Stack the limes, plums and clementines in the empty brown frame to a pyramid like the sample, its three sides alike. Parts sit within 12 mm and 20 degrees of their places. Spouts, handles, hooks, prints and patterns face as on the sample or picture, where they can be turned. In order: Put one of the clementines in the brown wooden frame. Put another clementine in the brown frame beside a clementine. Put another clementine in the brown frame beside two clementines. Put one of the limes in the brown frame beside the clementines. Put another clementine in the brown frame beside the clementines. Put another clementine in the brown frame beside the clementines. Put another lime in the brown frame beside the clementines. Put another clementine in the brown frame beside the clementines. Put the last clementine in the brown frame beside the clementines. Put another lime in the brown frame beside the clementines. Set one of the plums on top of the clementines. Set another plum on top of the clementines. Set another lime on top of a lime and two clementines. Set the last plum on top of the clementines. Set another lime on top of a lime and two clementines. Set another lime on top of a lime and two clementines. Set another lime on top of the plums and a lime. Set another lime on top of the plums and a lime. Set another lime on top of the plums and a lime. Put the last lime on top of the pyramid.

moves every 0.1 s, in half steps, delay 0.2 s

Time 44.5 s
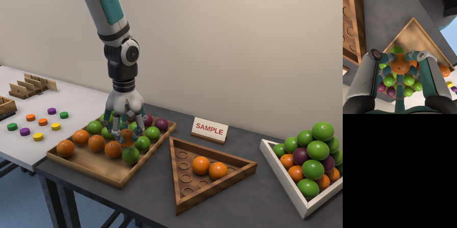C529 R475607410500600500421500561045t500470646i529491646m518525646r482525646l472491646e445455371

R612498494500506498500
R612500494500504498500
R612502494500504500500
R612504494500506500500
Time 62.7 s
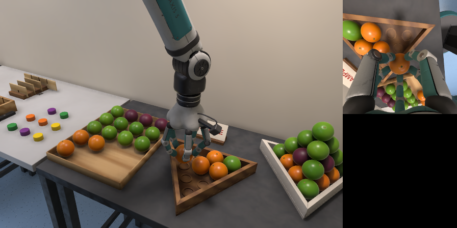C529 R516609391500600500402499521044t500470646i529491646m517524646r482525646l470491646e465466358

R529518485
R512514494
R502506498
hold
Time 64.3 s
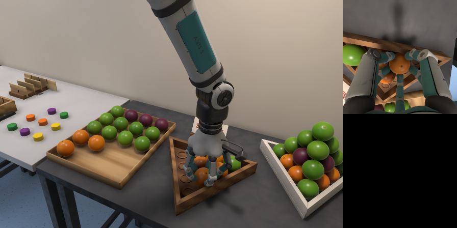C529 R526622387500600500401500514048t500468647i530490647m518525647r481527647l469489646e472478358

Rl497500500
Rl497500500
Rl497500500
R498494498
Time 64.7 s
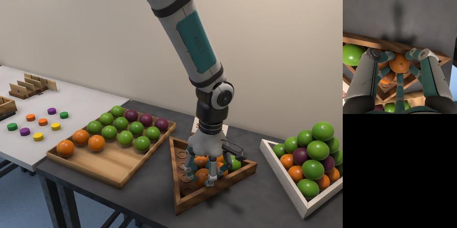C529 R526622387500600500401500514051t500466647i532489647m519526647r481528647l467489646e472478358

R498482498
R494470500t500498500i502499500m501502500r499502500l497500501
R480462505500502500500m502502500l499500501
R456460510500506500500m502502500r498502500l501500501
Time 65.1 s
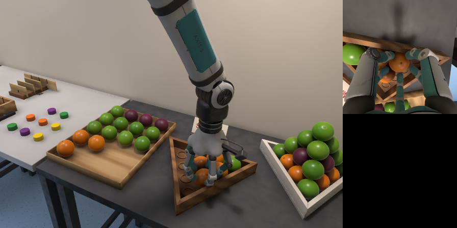C529 R526620387500600500401500514051t500466647i533489647m519526647r480528647l465489646e471476357

R431468519500510500500t500499500m501502500l501500500
R409478525500510500500
R399486530500512502500
R397488530500512502500
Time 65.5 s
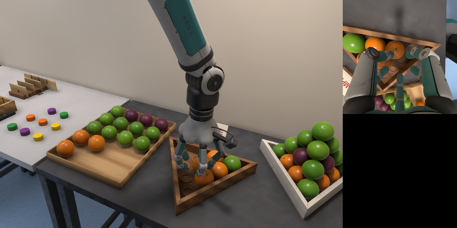C529 R515613390500600500402500519056t500464647i534489647m521529647r479530647l465489647e463466360

R397492528500512502500
R397494528500512500500
R397494530500514500500
R395494530500514502500
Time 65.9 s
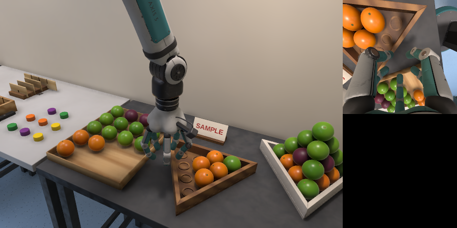C529 R493611396500600500404500528057t500463647i534489647m521529647r478530647l465489647e453458366

R397496528500512502500
R397498528502512500500
R397498528502512500500
R397498528500512502500
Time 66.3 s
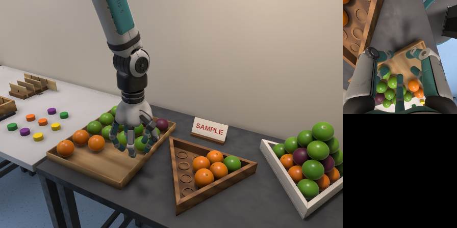C529 R471611403500600500407501537057t500463647i534489647m521529647r478530647l465489647e442454372

R399498528500512502500
R397502528500512502500
R397502528502512502500
R399504528502514502500
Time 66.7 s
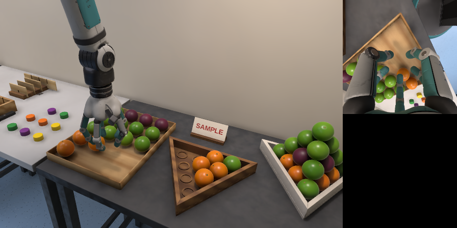C529 R449611409501600500411501546057t500463647i534489647m521529647r478530647l465489647e429452379

R399506526500514500500
R405510524500512500500
R423514521500508502500
R444516514500506502500
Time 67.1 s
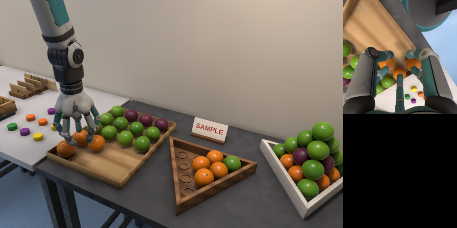C529 R427612415501600500416501554057t500463647i534489647m521529647r478530647l465489647e416453385

R470516507
R486512501502502502500
R496504498
hold
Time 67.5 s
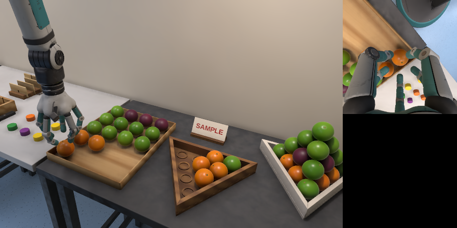C529 R416616418500600499418501557057t500463647i534489647m521529647r478530647l465489647e411456388

hold
hold
hold
hold
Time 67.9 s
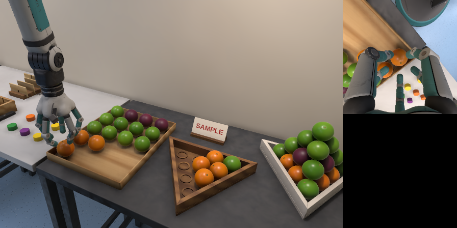C529 R416616418500600500418500558057t500463647i534489647m521529647r478530647l465489647e411456388

R502498498
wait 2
R500498496
hold
R500500496
R500512498
R500528500
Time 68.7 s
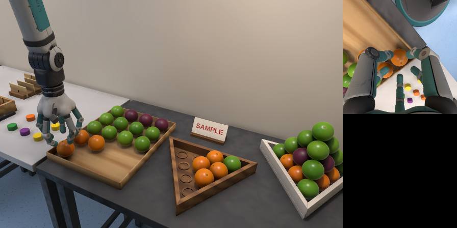C529 R416616418500600500418500558057t500463647i534489647m521529647r478530647l465489647e411456388

R500536498500500498500
R500532496t500502500i499501500m499499500r501498500l501500500
R500522498t500505500i495502500m497496500r503495500l505501500
R500514498t500508500i492503500m495493500r505493500l508502500
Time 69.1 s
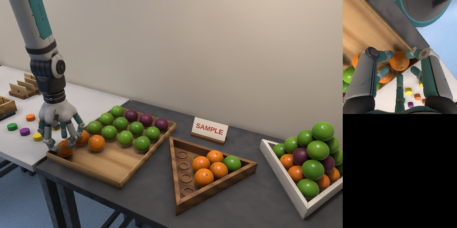C529 R416623418500600500418500558056t500464647i534489647m521529647r479530647l465489647e412462392

R500506496t500510500i490503500m494492500r506492500l510503500
Rt500501499i497501499m499499499r502498499l502501499
Rt500505497i493502496m496494496r505493496l507502496
Rt500509495i487504493m492488493r509488493l513504493
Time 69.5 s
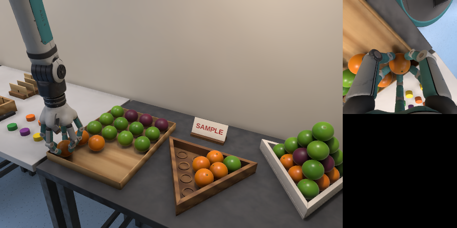C529 R416625419501600500418500558047t500469648i530491648m519526648r481526648l469490648e412463393

Rt500512495i485505493m490486493r510486492l516505493
Rm491487494
hold
Rt500510496r509488494
hold
R500496496
R502490496
R506478498
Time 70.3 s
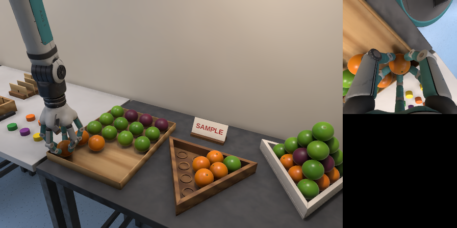C529 R416625418500600500418500558045t500470646i528491646m518525646r482524646l470490646e412464393

R512462496500502500500
R528448489500506500500
R553440484500510500500
R577442475500512500500
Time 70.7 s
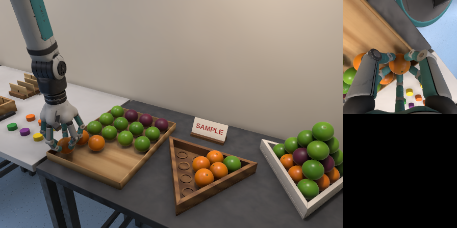C529 R418620418500600500419500559045t500470646i528491646m518525646r482524646l470490646e413458389

R593454473500514500500
R599466470500516500500
R603474470500518500500
R605480468500518500500
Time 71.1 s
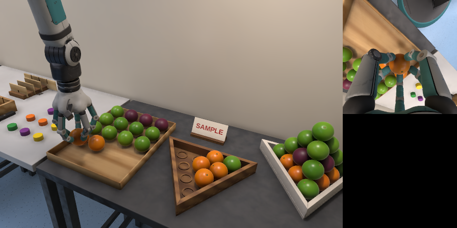C529 R435609413500600500425500566045t500470646i528491646m518525646r482524646l470490646e424450379

R607486468500516498500
R607490468500516498500
R605492468500518500500
R607494468500518500500
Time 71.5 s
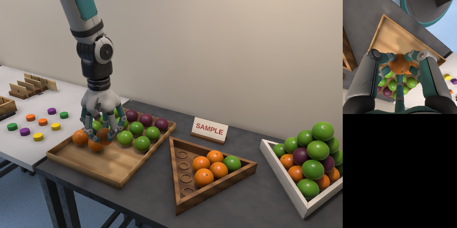C529 R458605408500600500434500575045t500470646i528491646m518525646r482524646l470490646e437450372

R607498468500518498500
R605500468500518498500
R605502468500518498500
R605506468500516498500
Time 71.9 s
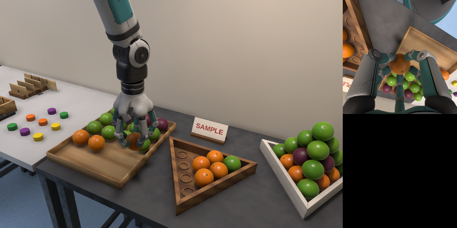C529 R481605401500600500445499583045t500470646i528491646m518525646r482524646l470490646e448453366

R605512470500516498500
R597518472500516500500
R575526475500514500500
R551528482500508498500
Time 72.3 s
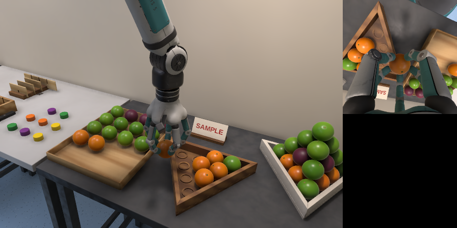C529 R504607395500600500455500589045t500470646i528491646m518525646r482524646l470490646e459461361

R526524491500504498500
R508516496
R500506498
hold
